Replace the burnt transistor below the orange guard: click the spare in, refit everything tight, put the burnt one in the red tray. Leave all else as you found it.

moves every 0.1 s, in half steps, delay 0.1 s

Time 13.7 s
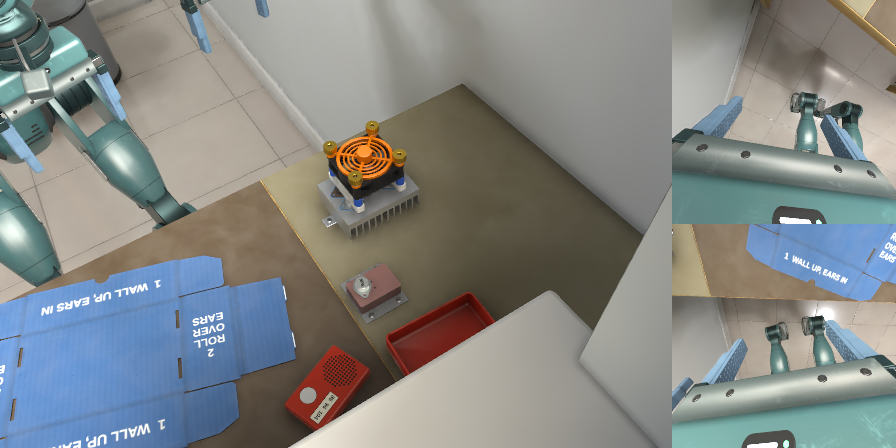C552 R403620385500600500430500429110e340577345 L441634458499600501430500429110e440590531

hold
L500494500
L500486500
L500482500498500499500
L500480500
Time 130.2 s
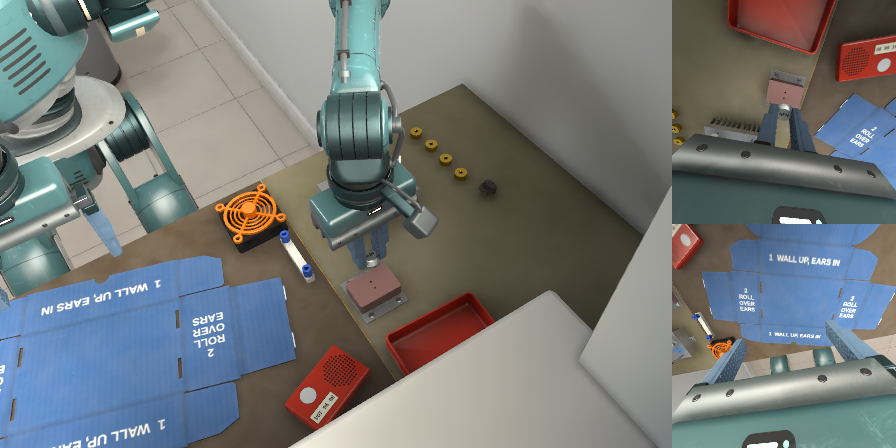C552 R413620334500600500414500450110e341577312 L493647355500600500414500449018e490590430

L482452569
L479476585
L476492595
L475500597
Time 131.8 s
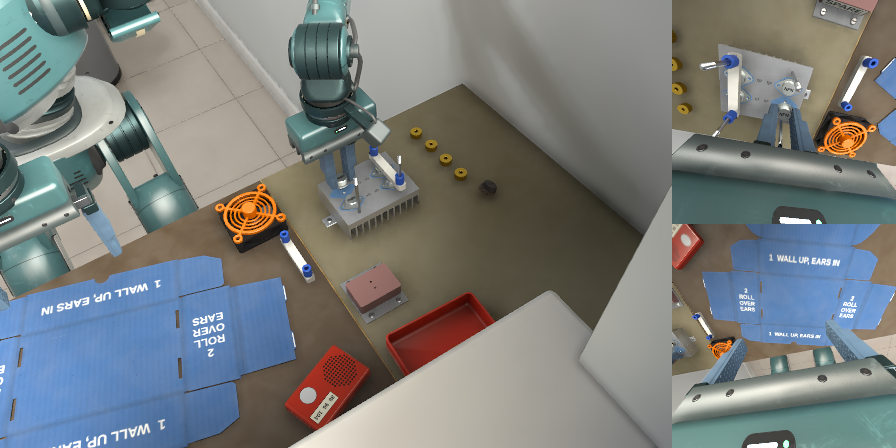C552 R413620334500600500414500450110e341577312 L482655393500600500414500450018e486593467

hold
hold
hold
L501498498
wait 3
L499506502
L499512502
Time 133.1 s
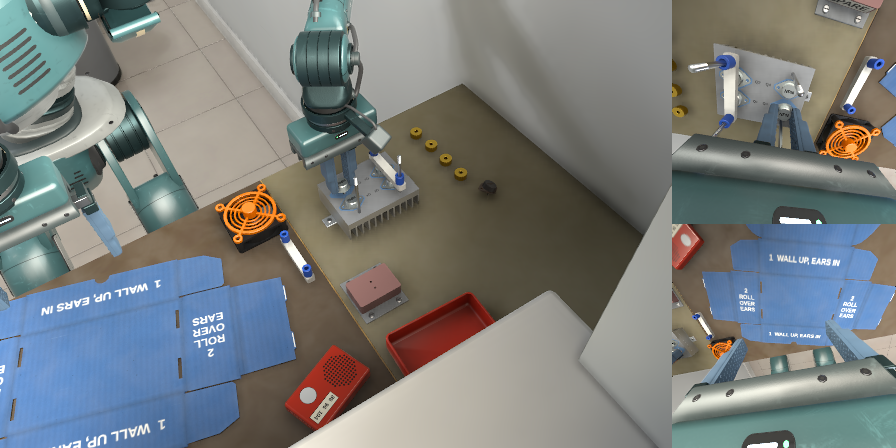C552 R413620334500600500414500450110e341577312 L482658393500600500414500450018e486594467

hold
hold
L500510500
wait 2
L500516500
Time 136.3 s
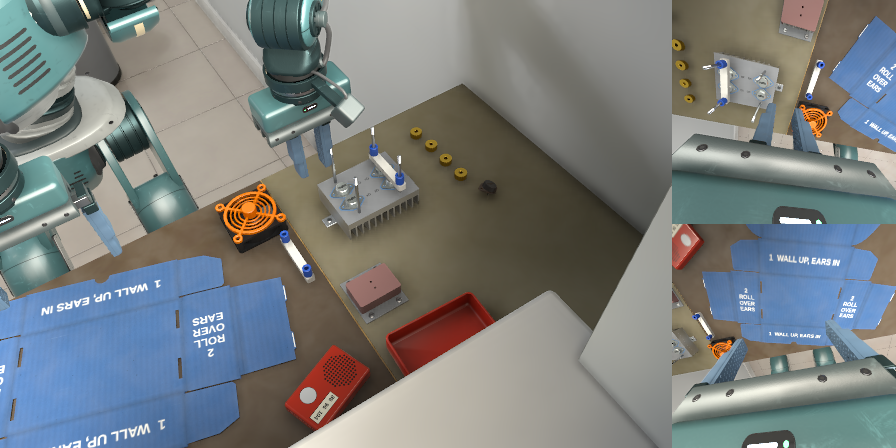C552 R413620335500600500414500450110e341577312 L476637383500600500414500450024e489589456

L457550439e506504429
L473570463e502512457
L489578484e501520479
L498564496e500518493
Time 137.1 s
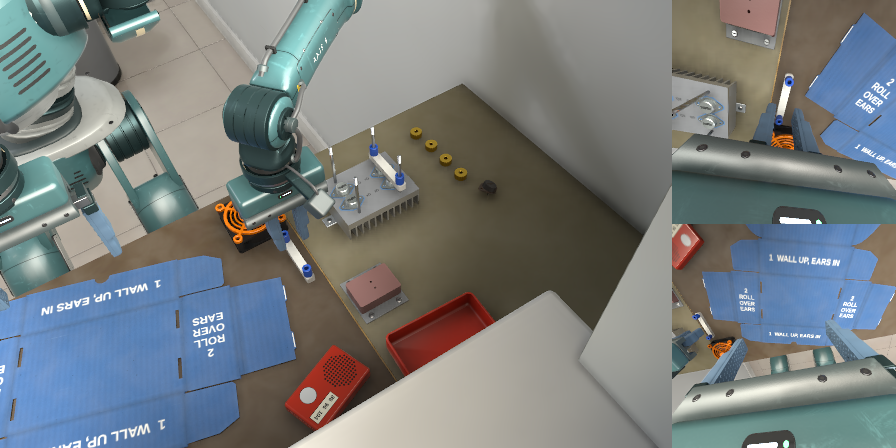C552 R413620334500600500414500450110e341577312 L466657369499600500414500450024e491593439

hold
L500502500
L500510500
L500522500
L500538500
L500550500
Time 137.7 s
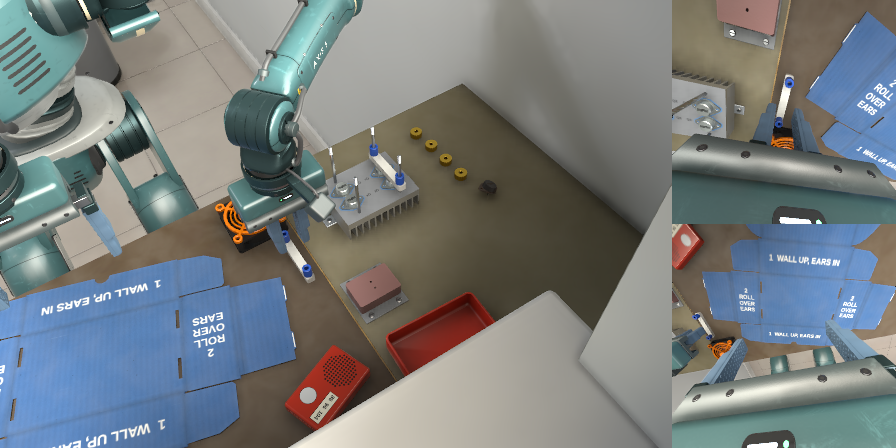C552 R413620334500600500414500450110e341577312 L466659369499600500414499450024e491593439

L500540500
L500524500
L500512500
hold
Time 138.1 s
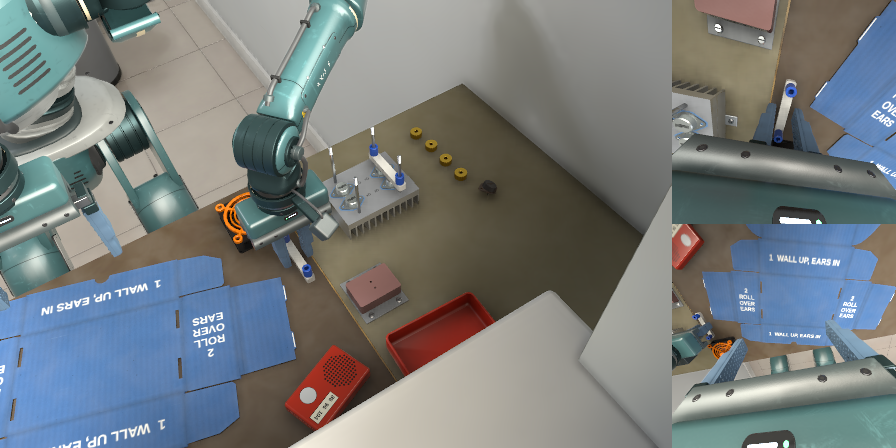C552 R413620334500600500414500450110e341577312 L466668369499600500414500450024e490597438

hold
L500500500499500497486
hold
L500498500500500500500
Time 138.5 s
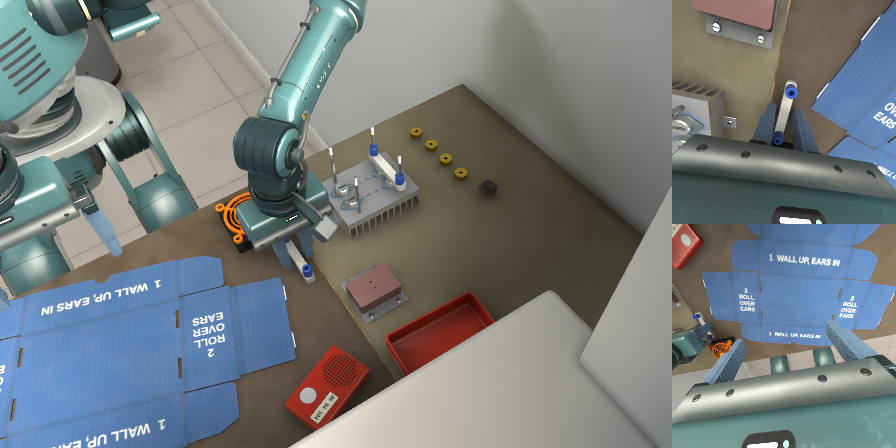C552 R413620334500600500414500450110e341577312 L466668369500600500414500450021e490597438

hold
hold
L500500500500500500497
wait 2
L500494500
L500488500
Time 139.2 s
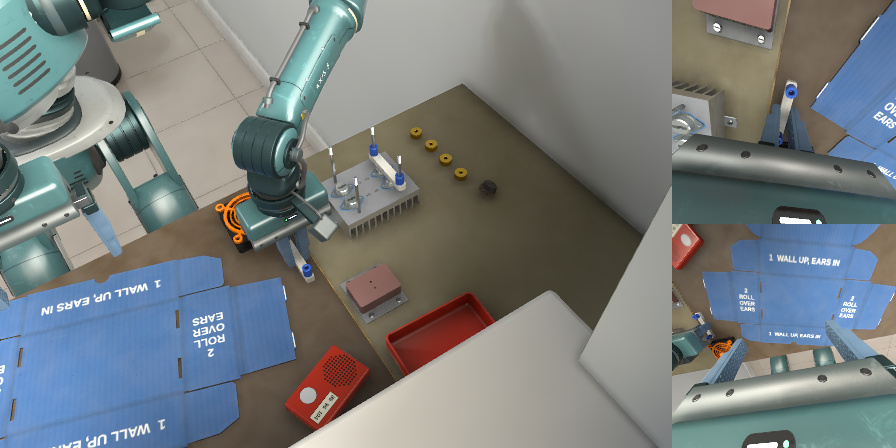C552 R413620334500600500414500450110e341577312 L466668369500600500414500450012e490597438

L500474500
L500462500
L499450502
L500438500
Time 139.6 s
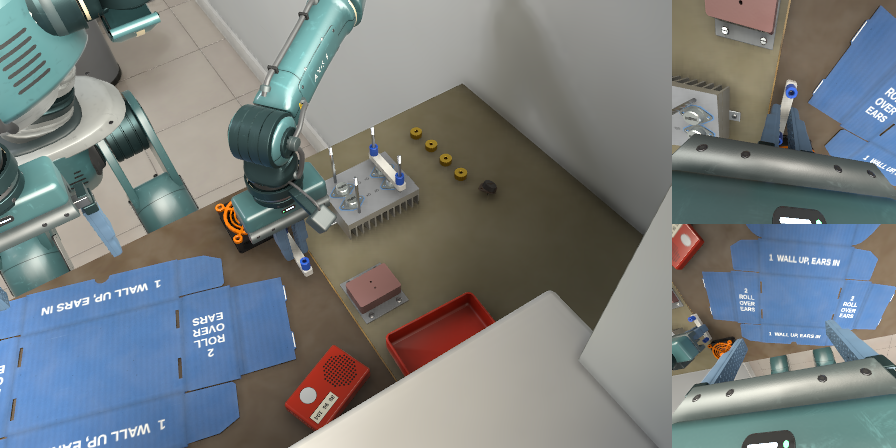C552 R413620334500600500414500450110e341577312 L466664369500600500414500450012e491595438

L500430500
L501430503e500474504
L503438507e499476506
L508448510e499478513
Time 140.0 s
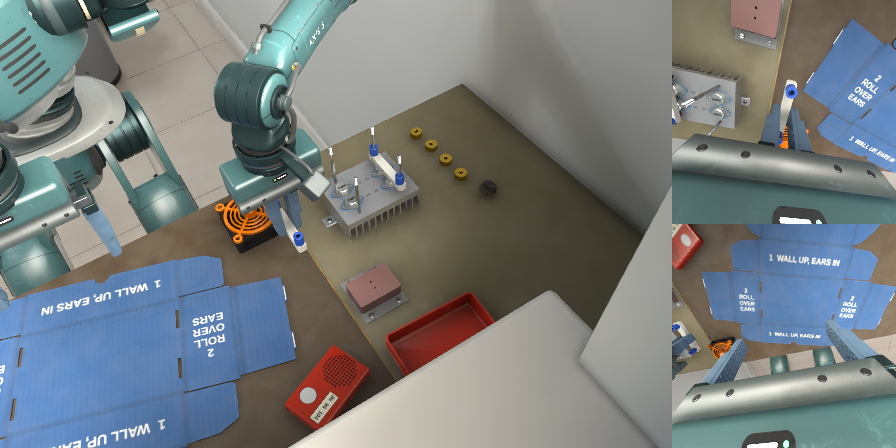C552 R413620334500600500414500450110e341577312 L466650369500600500414500450012e491590440

L518464520
L528474531
L538488542
L543498549
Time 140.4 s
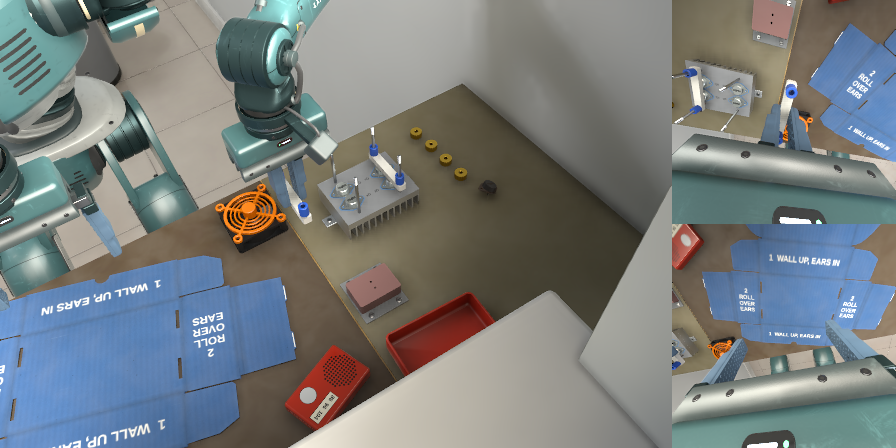C552 R413620334500600500414500450110e341577312 L469640372500600500414500450012e490588445

L545500550
L545500550
L538500542
L530500532
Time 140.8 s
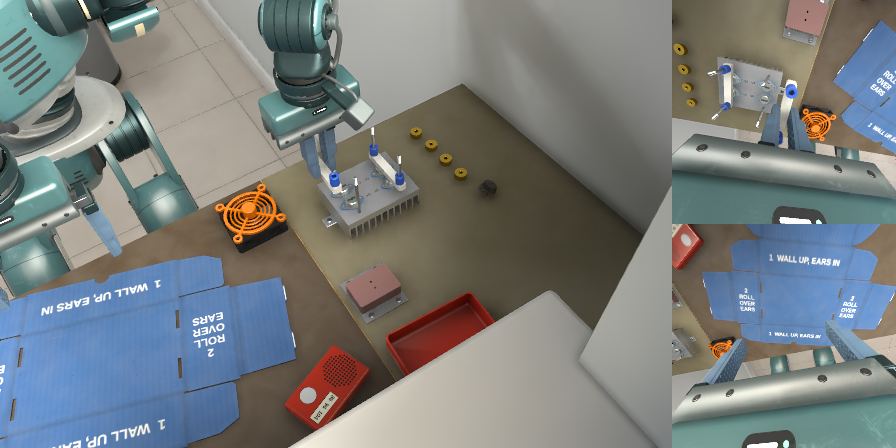C552 R413620334500600500414500450110e341577312 L479639384500600500414500450012e488590459

L520500521
L511500513
L506500506
hold
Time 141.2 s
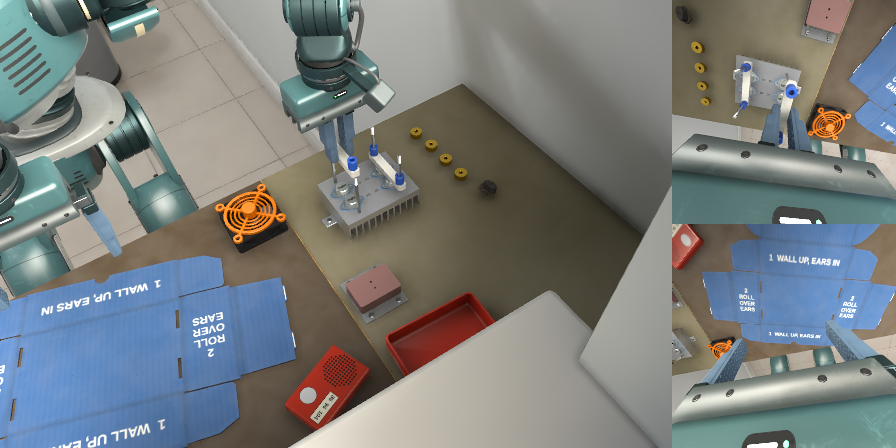C552 R413620334500600500414500450110e341577312 L484639389500600500414500450012e487591464

hold
hold
L498508499
L498516499
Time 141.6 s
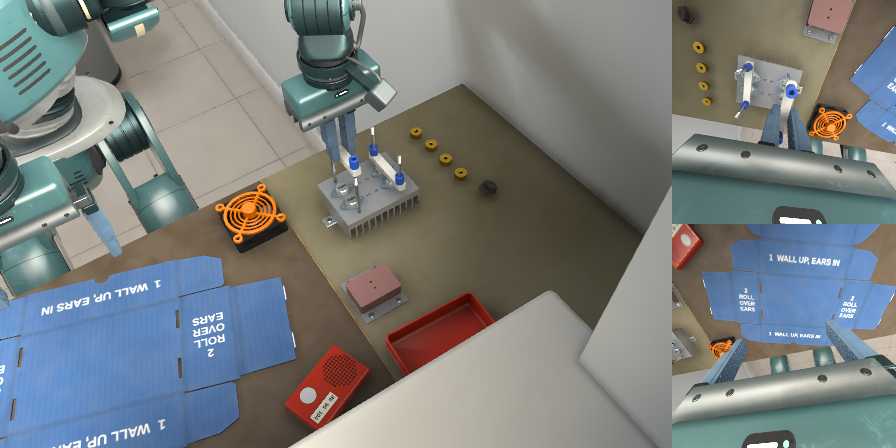C552 R413620334500600500414500450110e341577312 L484639390500600500414500450012e487591464

L500520500
L500518500
L500510500
hold
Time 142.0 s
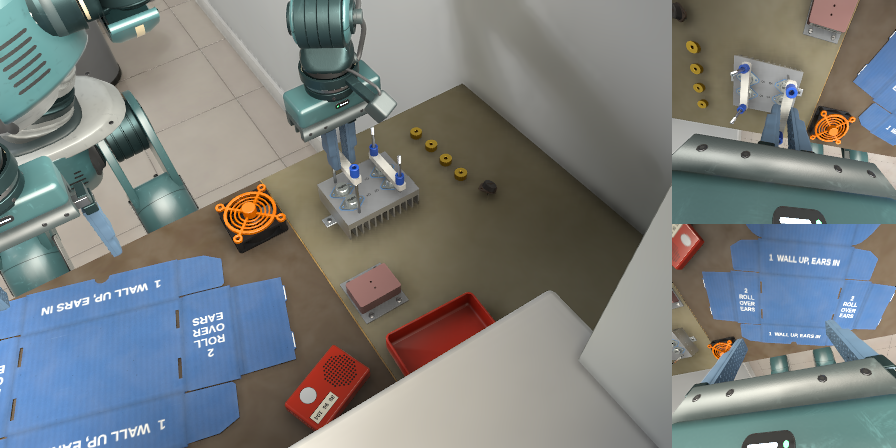C552 R413620334500600500414500450110e341577312 L484642390500600500414500450012e487591464

L500500500
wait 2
L500506500
L500514500
L500524500
L500532500
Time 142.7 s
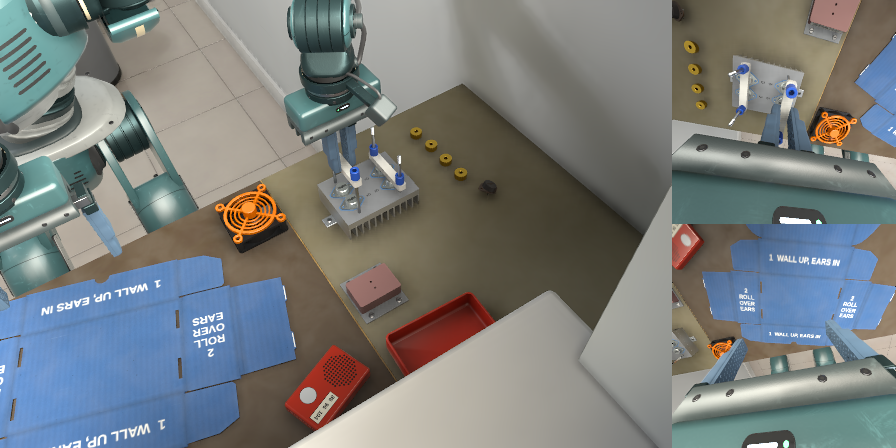C552 R413620334500600500414500450110e341577312 L484644390500600500414500450012e487592464

L500536500
L500538500
L500534500
L500530500
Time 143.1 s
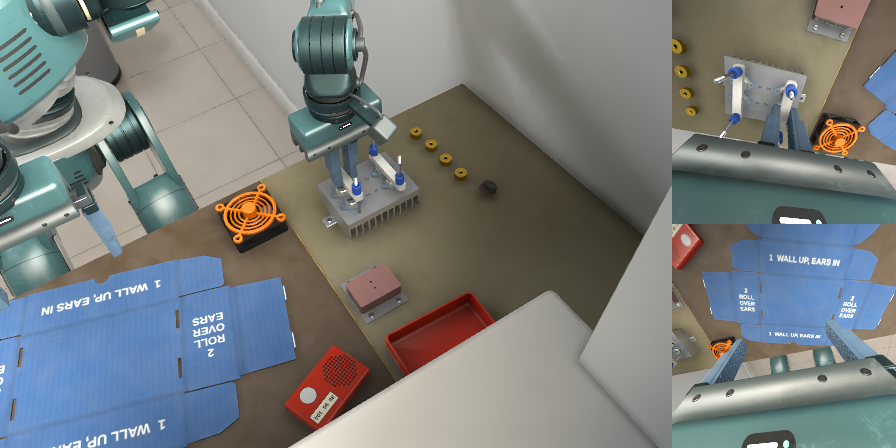C552 R413620334500600500414500450110e341577312 L484652390500600500414500450012e487593464

L500522500
L500514500
hold
hold
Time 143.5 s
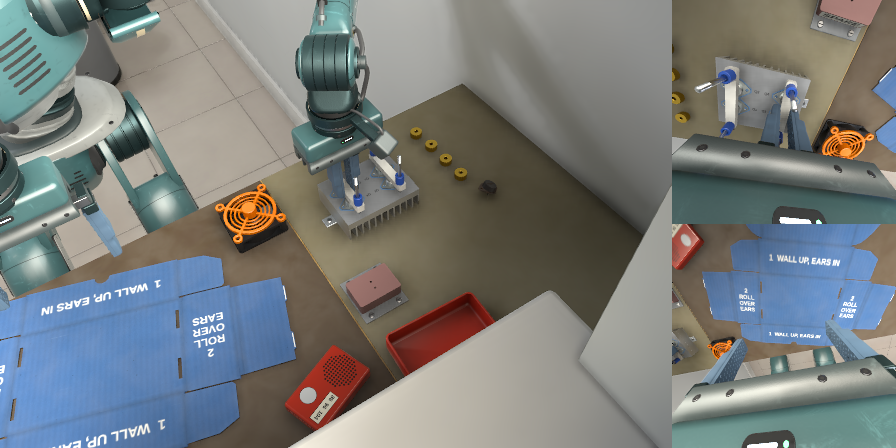C552 R413620334500600500414500450110e341577312 L484657390500600500414500450012e487594464

hold
hold
L500502500500500500512
hold
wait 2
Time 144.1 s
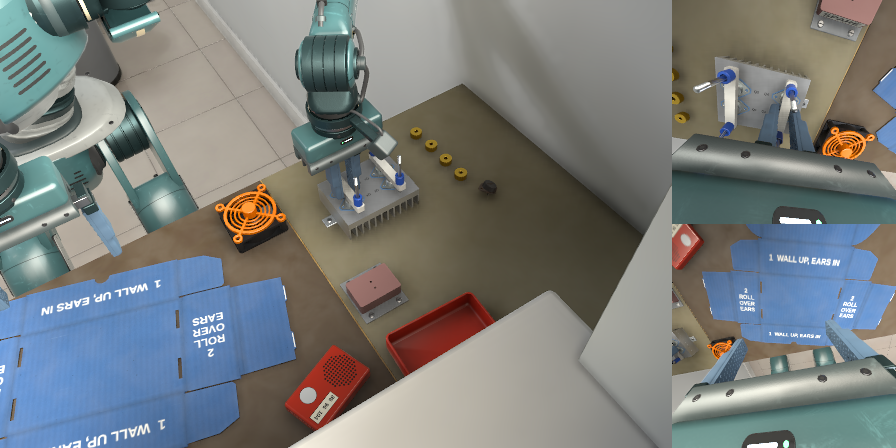C552 R413620334500600500414500450110e341577312 L484657390500600500414500450016e487594464

L500492500
L500478500
L500458500
L500434500
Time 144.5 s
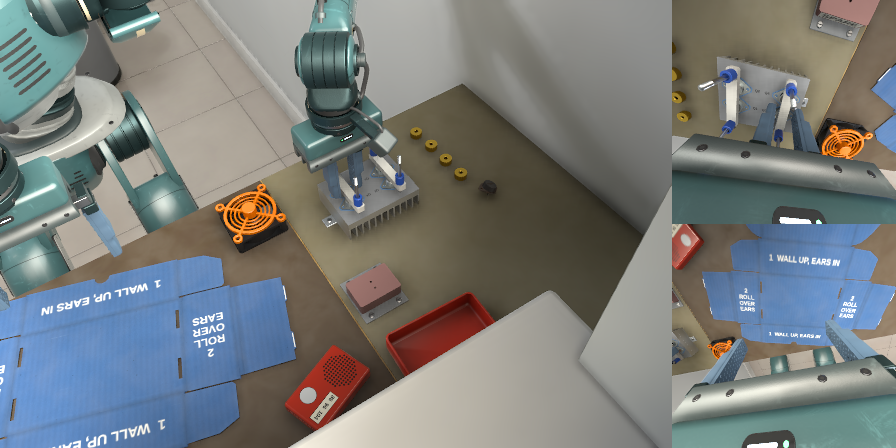C552 R413620334500600500414500450110e341577312 L484655390500600500414500450024e487593464

L497424501
L491434499
L472456497502500501540
L440476494502500501540e502486485
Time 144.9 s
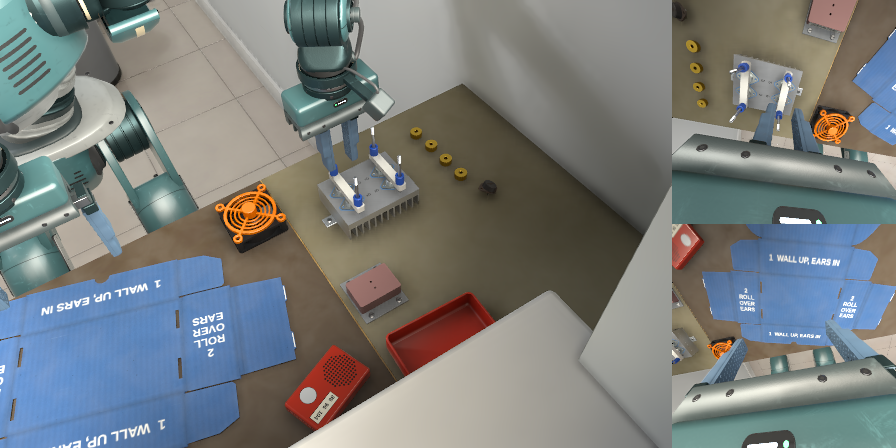C552 R413620334500600500414500450110e341577312 L484642390500600500414500450024e487591464

L414490492500500500540
L398496490500500500540
L397510489500500500540
L403526491500500500540
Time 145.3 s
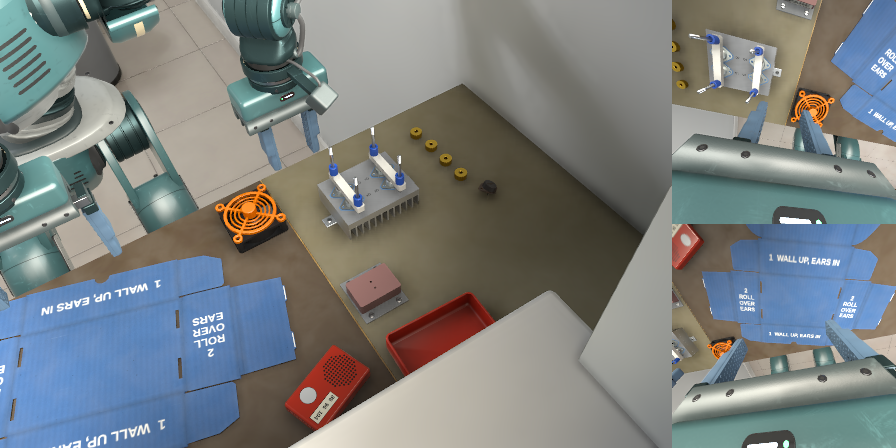C552 R413620335500600500414500450110e341577312 L466637388500600500414500450051e488589459

L422546493501500503540
L451566496
L478566498
L491550499
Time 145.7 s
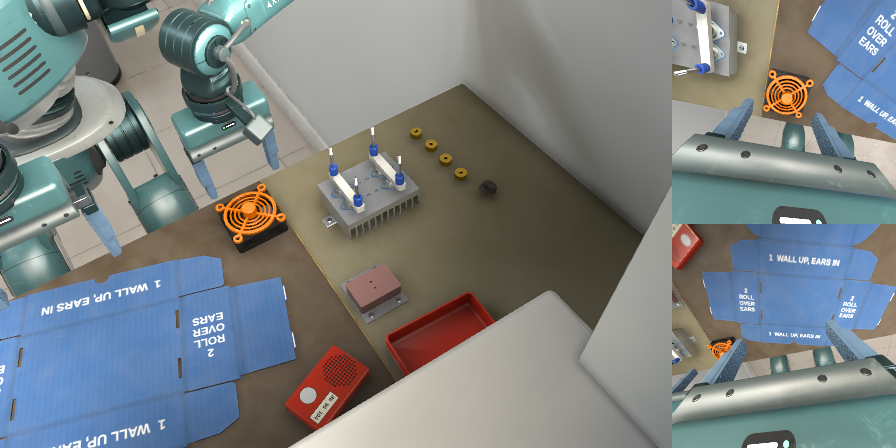C552 R413620334500600500414500450110e341577312 L449647387500600501414500450087e490590449

L498528499
hold
L502502501
hold
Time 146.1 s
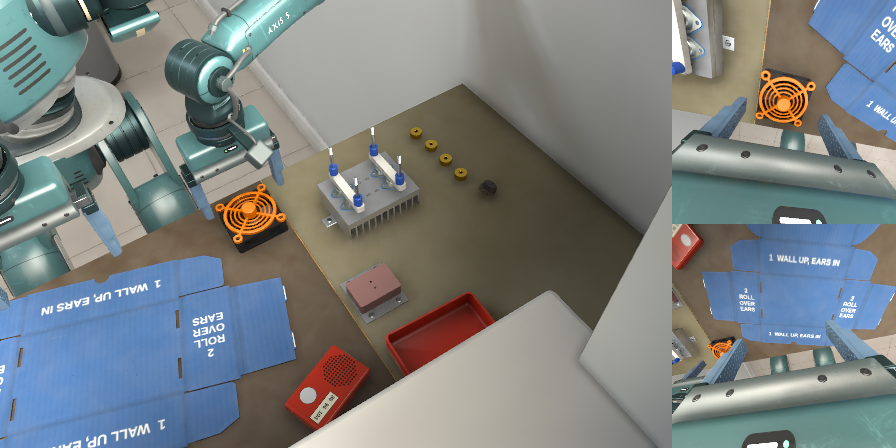C552 R413620334500600500414500450110e341577312 L448654386500600501414500450100e490593448

L500500500
L500506500
L500518500e500500496
L500538500e500504496
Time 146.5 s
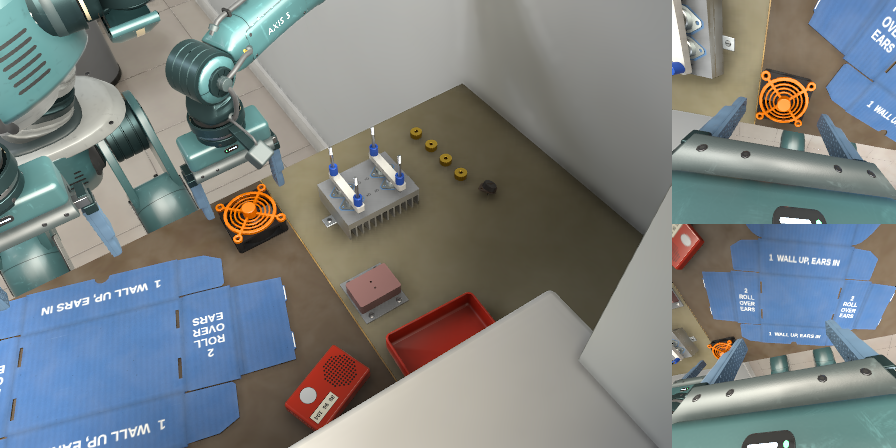C552 R413620334500600500414500450110e341577312 L448654387500600500414500450100e490593448

L500556500498500499500
L502556501
L502538501
L500520500
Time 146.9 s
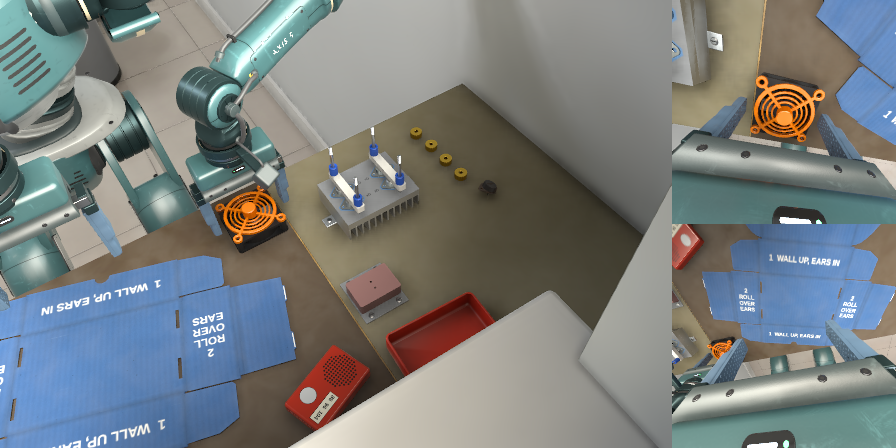C552 R413620334500600500414500450110e341577312 L448664387500600500414500450100e490596447

hold
hold
L500500500500500500478
hold
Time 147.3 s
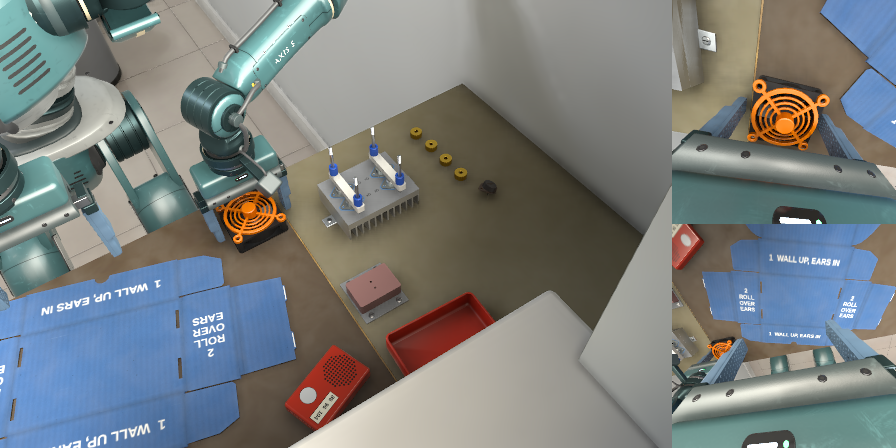C552 R413620334500600500414500450110e341577312 L448668387500600500414500450100e490597447

hold
hold
hold
hold
L500494500
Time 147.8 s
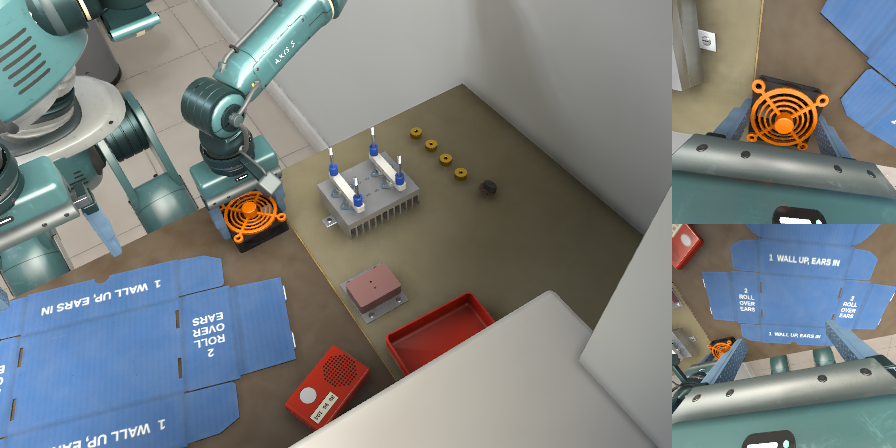C552 R413620334500600500414500450110e341577312 L448668387500600500414500450081e490597447

L500486500
L500474500
L500462500
L500448500
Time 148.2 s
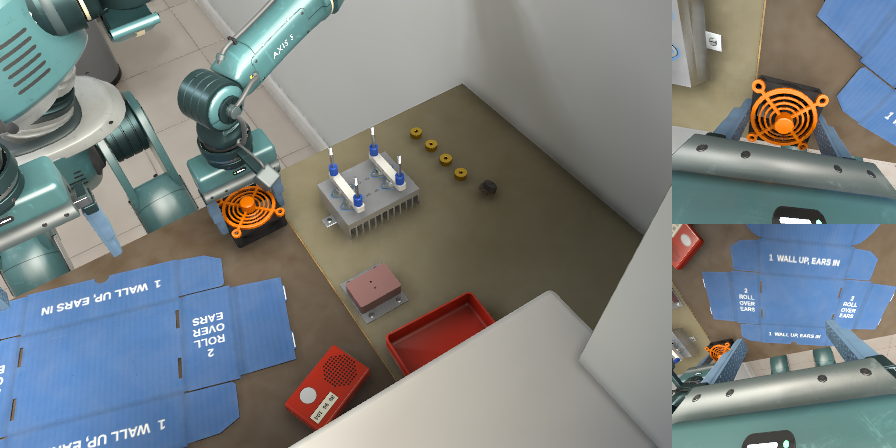C552 R413620334500600500414500450110e341577312 L448663387500600500414500450081e490596447

L500438500
L500430500
L500430500
L503438502
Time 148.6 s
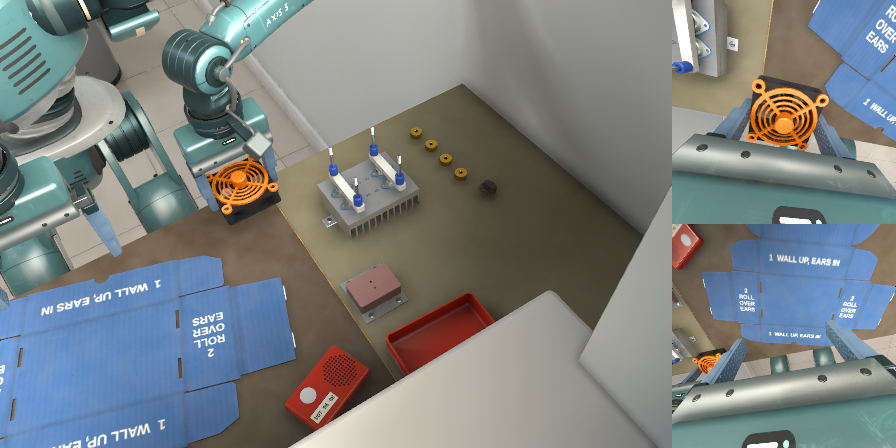C552 R413620334500600500414500450110e341577312 L448649387500600500414500450081e490592449

L512448503
L526462504
L541474506
L556488508
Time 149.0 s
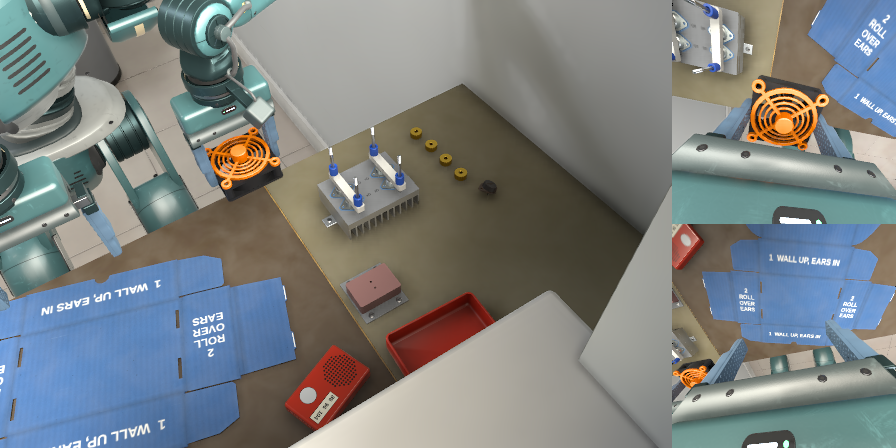C552 R413620334500600500414500450110e341577312 L452639387500600500414500450081e490589452

L566496511
L572500513
L574500512501500498500
L573500511
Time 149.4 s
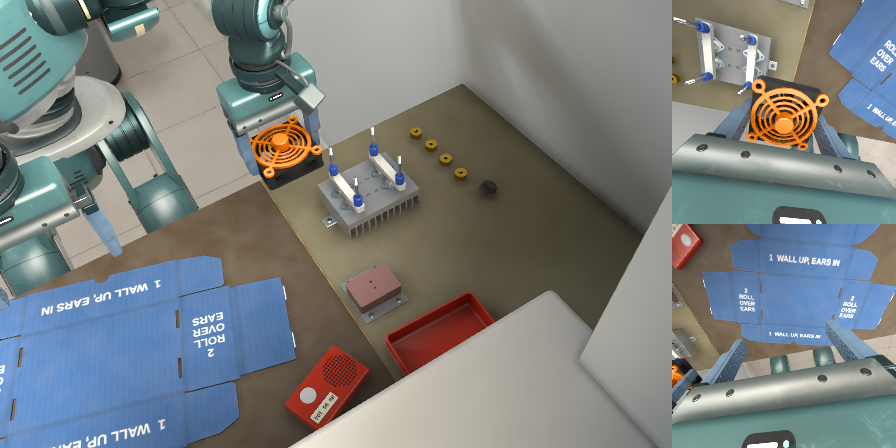C552 R413620334500600500414500450110e341577312 L465638390499600500414499450081e488590461

L570500512
L567500512
L566500511
L553500509
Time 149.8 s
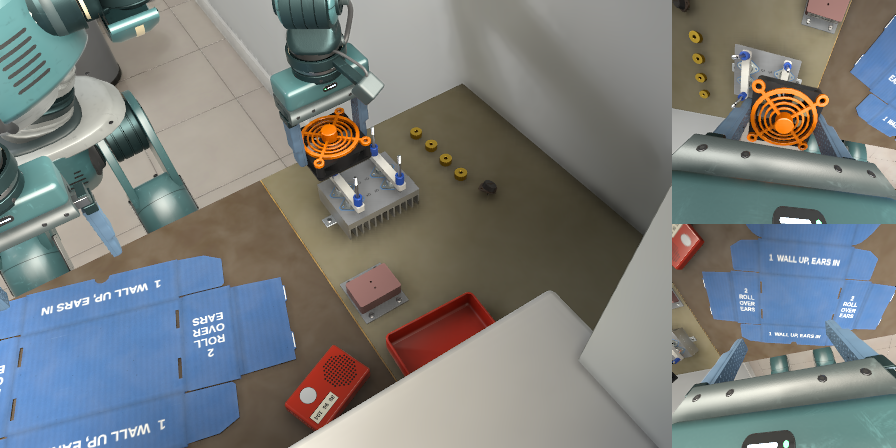C552 R413620334500600500414500450110e341577312 L481638392500600500414500450081e486591466

L543500507
L530498504
L517498503
L506500501
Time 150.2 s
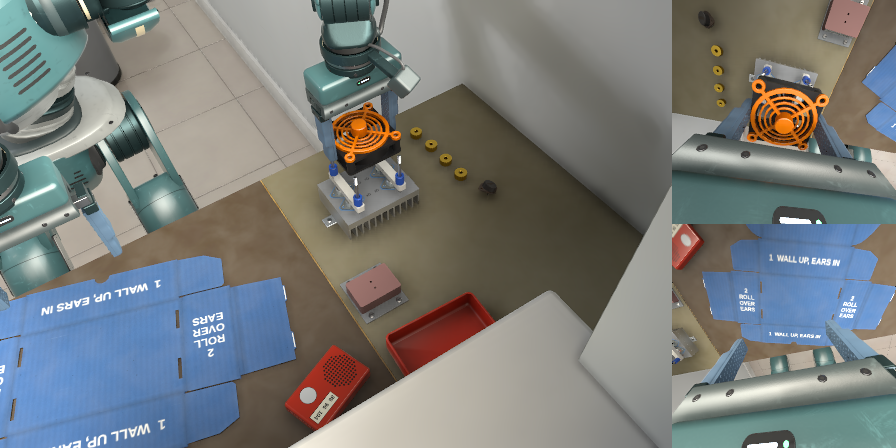C552 R413620334500600500414500450110e341577312 L491638394500600500414500450081e486591468

hold
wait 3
L500506500
L501514498
L500520500
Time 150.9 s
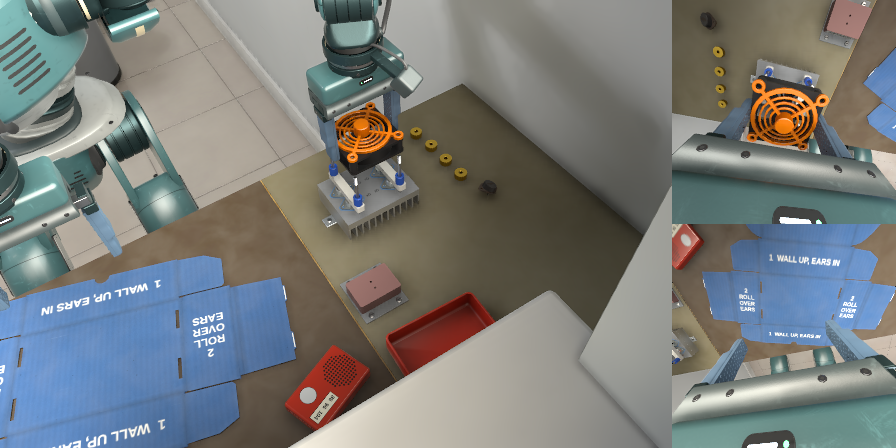C552 R413620334500600500414500450110e341577312 L492638394500600500414500450081e485592468

L498518499
L500510500
hold
L500500500
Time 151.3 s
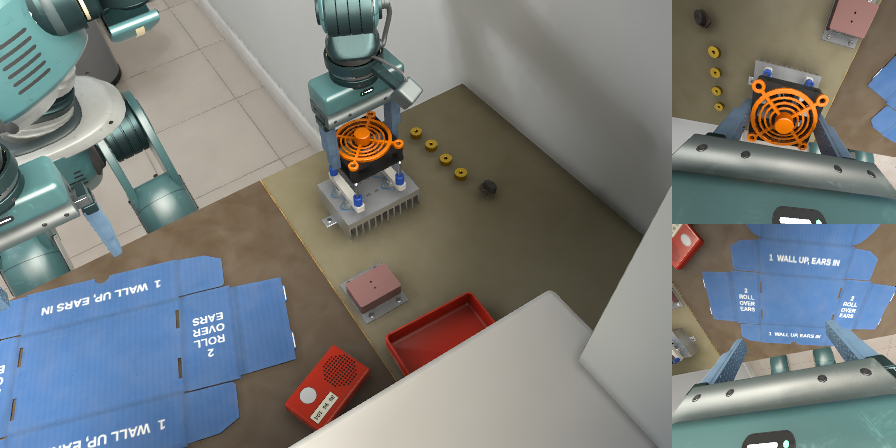C552 R413620334500600500414500450110e341577312 L492642394500600500414500450081e485592468

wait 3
L500504500
L500510500
L500520500
L500526500
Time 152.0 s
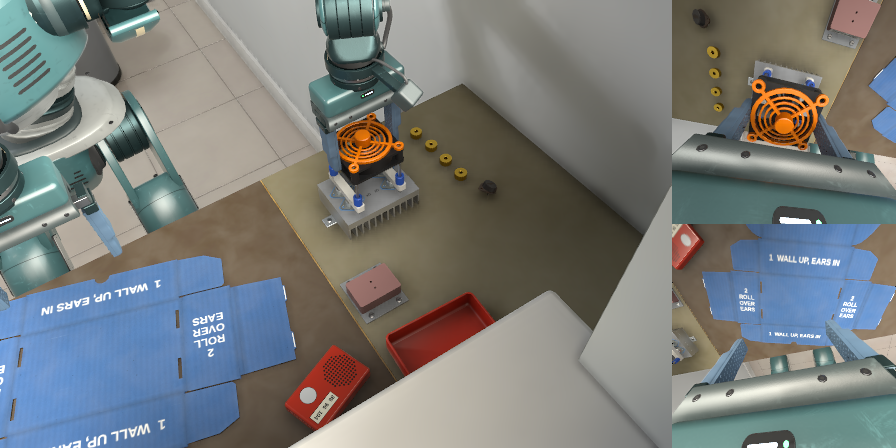C552 R413620334500600500414500450110e341577312 L492643394500600500414500450081e485592468

L500526500
L500524500
L500518500
L500510500
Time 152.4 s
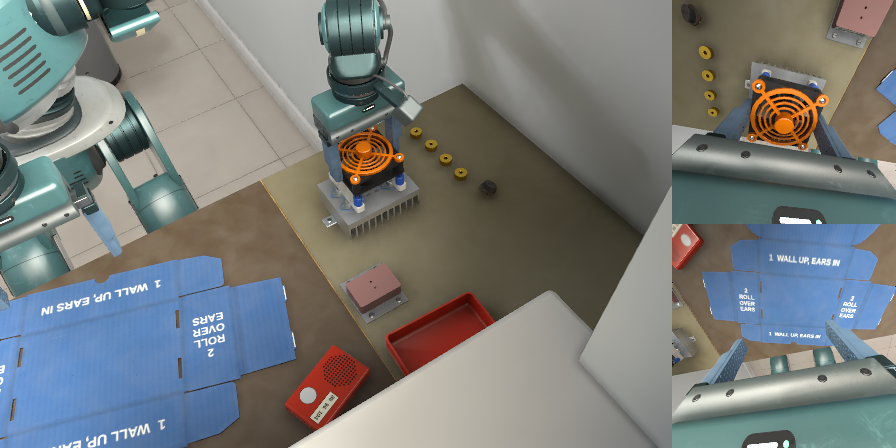C552 R413620334500600500414500450110e341577312 L492649394500600500414500450081e485593468

L500504500
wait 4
L500502500
hold
hold
